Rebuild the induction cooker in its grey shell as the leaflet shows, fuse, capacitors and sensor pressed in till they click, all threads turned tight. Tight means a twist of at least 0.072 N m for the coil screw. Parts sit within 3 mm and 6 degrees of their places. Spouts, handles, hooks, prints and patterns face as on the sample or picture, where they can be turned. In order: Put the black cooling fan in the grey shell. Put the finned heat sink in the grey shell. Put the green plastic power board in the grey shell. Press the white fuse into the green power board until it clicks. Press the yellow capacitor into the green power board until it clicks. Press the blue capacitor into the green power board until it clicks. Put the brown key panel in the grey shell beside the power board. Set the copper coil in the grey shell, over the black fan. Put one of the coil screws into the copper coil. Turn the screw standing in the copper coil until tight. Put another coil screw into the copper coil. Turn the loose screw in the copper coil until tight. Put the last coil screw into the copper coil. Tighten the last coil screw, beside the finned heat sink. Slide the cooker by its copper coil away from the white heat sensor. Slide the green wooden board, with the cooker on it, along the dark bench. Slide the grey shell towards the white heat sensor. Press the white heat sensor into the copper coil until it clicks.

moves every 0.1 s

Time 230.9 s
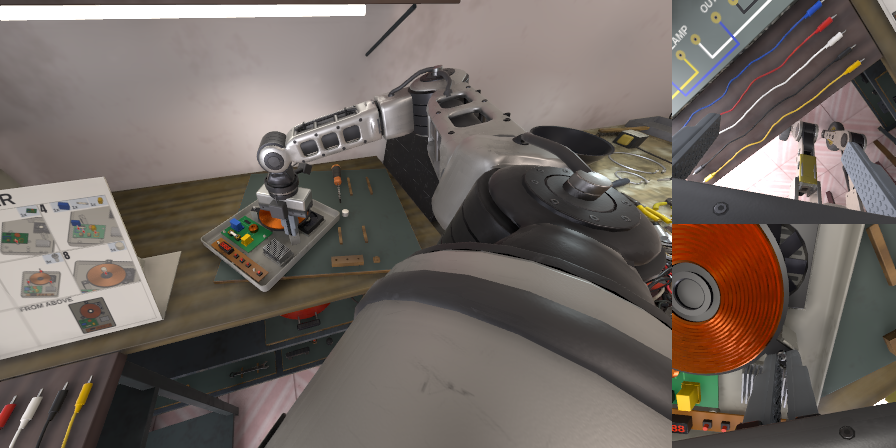C545 R470603349500600500596500473007e539527350 L382551228500600500561500579110e407487161 E448545

hold
hold
hold
R500500499500497499500
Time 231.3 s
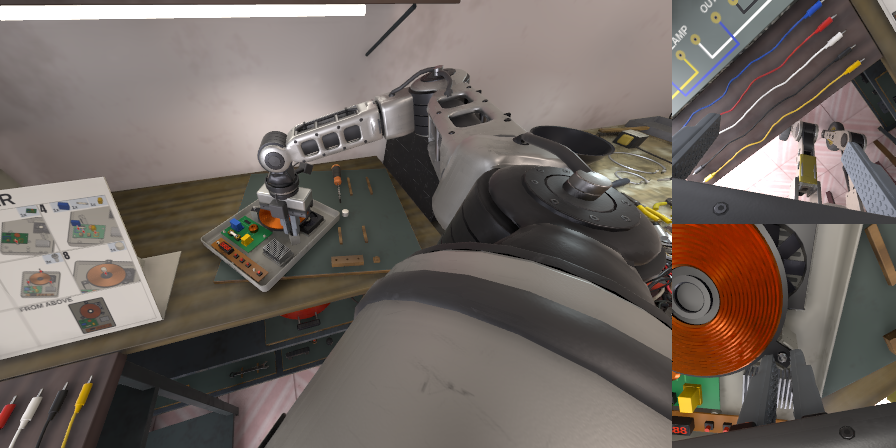C545 R470603349500600500596500473013e540527350 L382551228500600500561500579110e407487161 E448545

R501500499500481500500e499498500
R502500500500463500500
R503500500500455500500
R503500500500454500500
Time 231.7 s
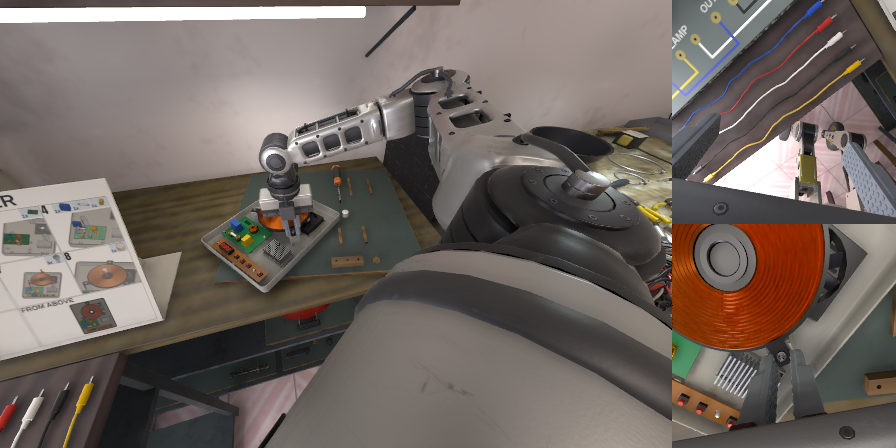C545 R471603349500600500596500527013e540527350 L382552228500600500561500579110e407487161 E448545

R502500501500454500500e502497500 Le501500500
R501500501500454500500
R501500502500454500500
R502500502500457500500
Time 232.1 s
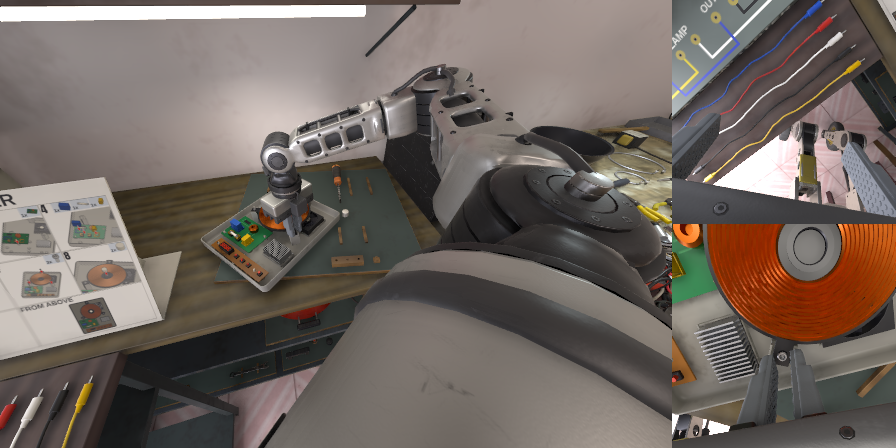C545 R472603349500600500557500582013e541527350 L382551228500600500561500579110e407486161 E448545

R501500501500474500500
R500500500500491500500
hold
hold
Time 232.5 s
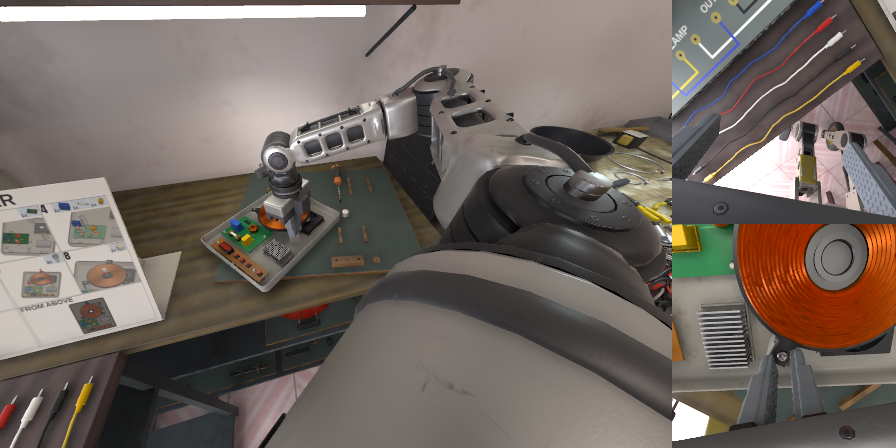C545 R472603350500600500543500590013e541527350 L382551228500600500561500579110e407486161 E448545

R500500500500500500496
hold
R500500500500501500497
hold
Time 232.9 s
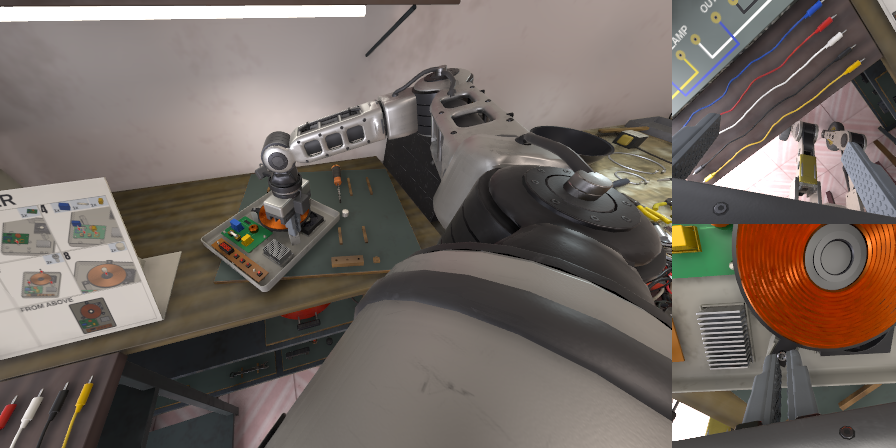C545 R472603350500600500544499590007e541527350 L382551228500600500561500579110e407486161 E448545

hold
hold
R500500500500503500500
R500500499500519500500e499498500
R499500499500536500500
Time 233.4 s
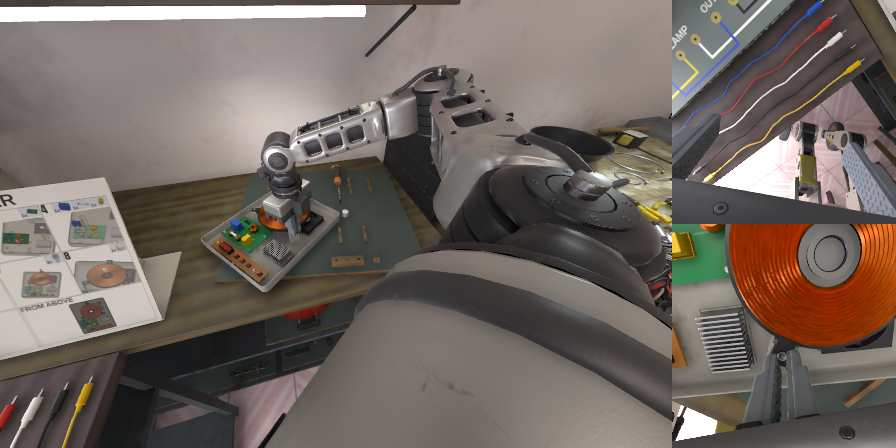C545 R472603349500600500554499584007e541527350 L382551228500600500561500579110e407487161 E448545

R499500499500544500500
R498500499500546500500
R498500499500546500500e497498500 Le501500500
R498500500500546500500
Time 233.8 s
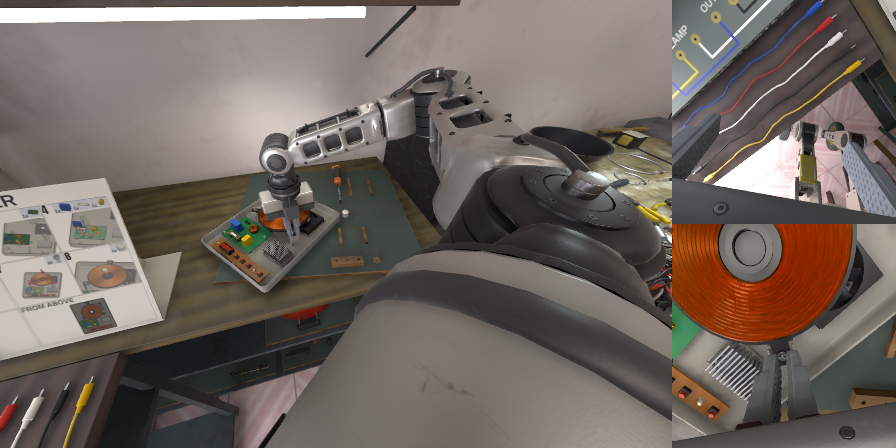C545 R471603349500600501595500531007e540527350 L382552228500600500561500579110e407486161 E448545

R498500500500546500500
R498500501500543500500
R499500501499527500500
R500500500500509500506
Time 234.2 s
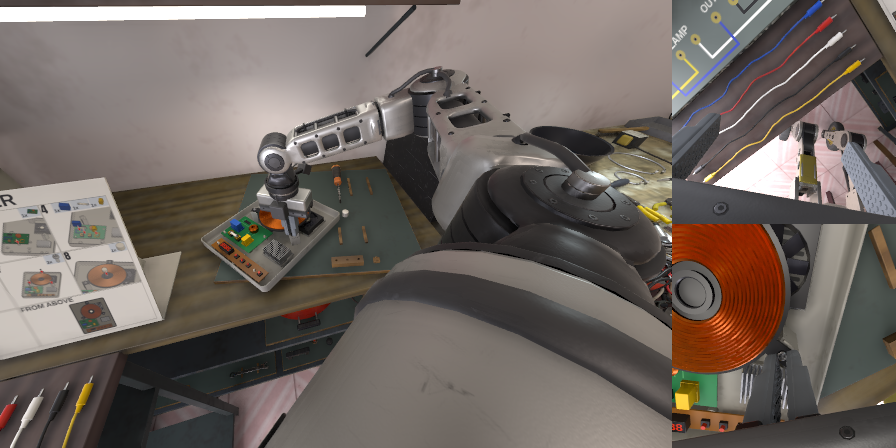C545 R470603349500600500597500474007e539527350 L382551228500600500561500579110e407486161 E448545

R501500500500501500500
hold
hold
R499500500500497500500
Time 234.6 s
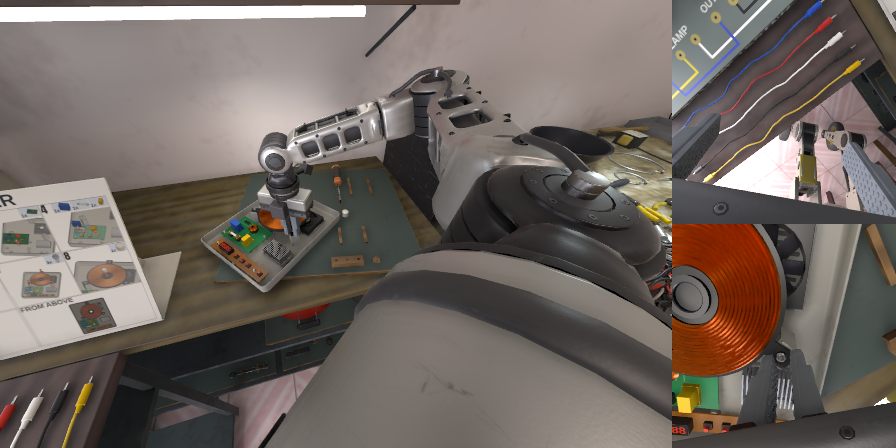C545 R470603349500600500596500473013e540527350 L382551228500600500561500579110e407486161 E448545

R500500500500481500500e499496500 Le500500501
R502500500500463500500
R503500500500455500500
R502500500500454500500
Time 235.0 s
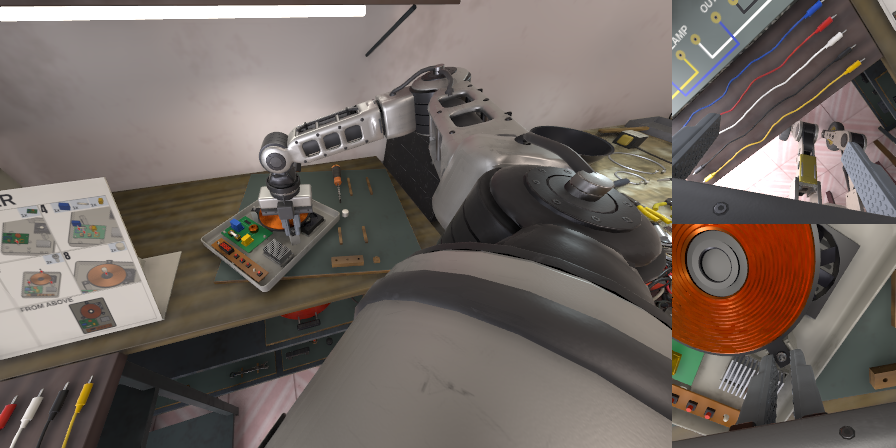C545 R471603349500600500598500519013e540527350 L382551228500600500561500579110e407486161 E448545

R502500501500454500500
R502500501500454500500e501497499
R502500502500454500500
R501499502500457500500
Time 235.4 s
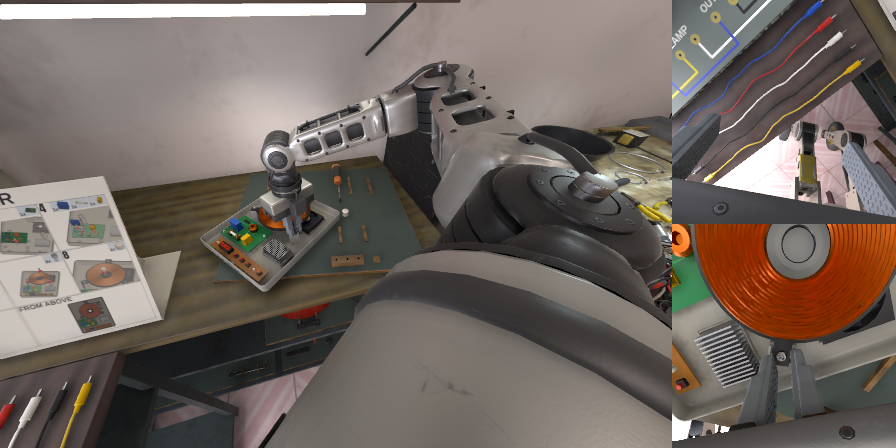C545 R472602349500600500570500572013e541526350 L382551228500600500561500579110e407486161 E448545

R501500501500474500500
R500500500500491500500
R500500500
hold
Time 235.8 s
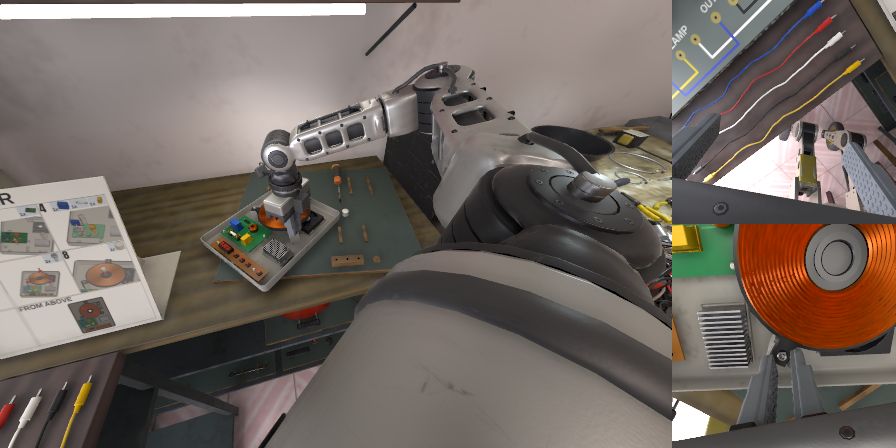C545 R472602350500600500543500590013e541526350 L382551228500600500561500579110e408486161 E448545

R500500500500501500496
hold
R500500500500500500497
hold
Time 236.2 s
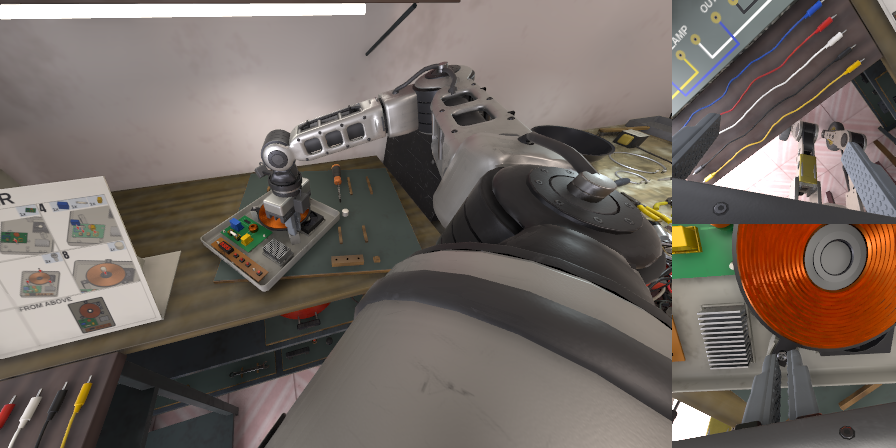C545 R472602350500600500543500590008e541526350 L382551228500600500561500579110e408486161 E448545

hold
hold
R500500500500503500500
R500500499500519500500
R499500499500537500500
